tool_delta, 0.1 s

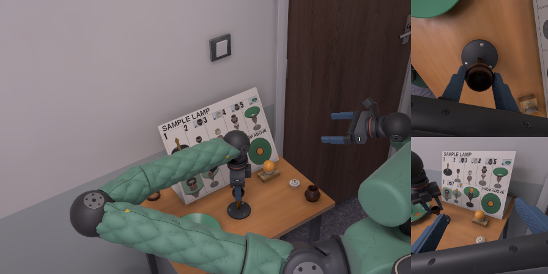R 342 945 1236, -85 29 44, 44 -9 89, 110. L 30 1129 1148, 0 100 0, 6 0 100, 42. Camera 1220, -4 61 79, 100 7 0

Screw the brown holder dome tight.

R500500500500500500500 L501500501500500555490
